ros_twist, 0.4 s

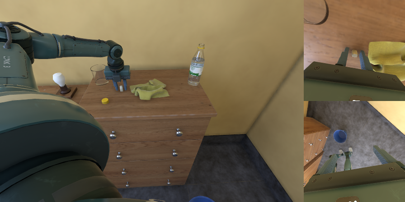R 500 -344 1107, 0 0 -100, 0 -100 0, 110. L 428 571 921, 12 12 -98, 71 -71 0, 34. Camera 92 57 1326, 57 51 -64, 67 -74 0

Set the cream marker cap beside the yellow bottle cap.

right_twist: {linear: {x: 0.000, y: 0.000, z: 0.000}, angular: {x: 0.00, y: 0.00, z: 0.00}}
right_gripper: {position: 0.110}
left_twist: {linear: {x: -0.001, y: -0.001, z: -0.003}, angular: {x: 0.00, y: 0.00, z: 0.00}}
left_gripper: {position: 0.029}
